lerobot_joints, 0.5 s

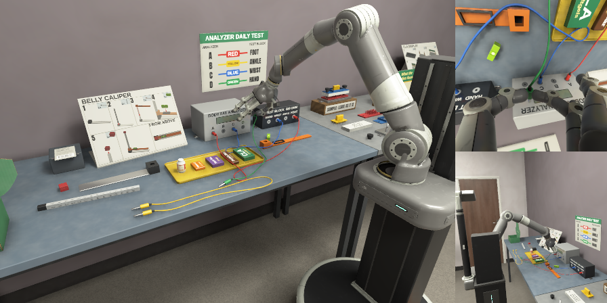R joints 66 28 -24 96 25 40 -118, 165 -679 140, 19 -44 -88, 98 0 21, 6, tips 0 -18 159, 30 95 176, 0 11 160, -30 95 176. Torso joints 664. Base. Camera 933 467 604, -43 -79 -43, -88 48 -1
{"j1.pos": 66.4, "j2.pos": 27.9, "j3.pos": -23.5, "j4.pos": 96.2, "j5.pos": 24.8, "j6.pos": 40.2, "j7.pos": -117.6, "grip.pos": 4, "thumb_x.pos": 0.0, "thumb_y.pos": -17.6, "thumb_z.pos": 158.9, "index_x.pos": 30.3, "index_y.pos": 95.0, "index_z.pos": 176.0, "middle_x.pos": 0.0, "middle_y.pos": 11.3, "middle_z.pos": 160.4, "ring_x.pos": -30.3, "ring_y.pos": 94.6, "ring_z.pos": 176.3, "t1.pos": 664.2, "forward.pos": 0.0, "left.pos": 0.0, "turn_left.pos": 0.0}

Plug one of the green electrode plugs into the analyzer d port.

{"j1.pos": 72.2, "j2.pos": 38.0, "j3.pos": -16.8, "j4.pos": 93.4, "j5.pos": 34.3, "j6.pos": 30.5, "j7.pos": -121.5, "grip.pos": 0, "thumb_x.pos": 0.0, "thumb_y.pos": -1.7, "thumb_z.pos": 148.5, "index_x.pos": 30.3, "index_y.pos": 95.6, "index_z.pos": 175.8, "middle_x.pos": 0.0, "middle_y.pos": -11.7, "middle_z.pos": 145.4, "ring_x.pos": -30.3, "ring_y.pos": 94.3, "ring_z.pos": 176.4, "t1.pos": 664.3, "forward.pos": -0.2, "left.pos": 0.0, "turn_left.pos": 0.0}
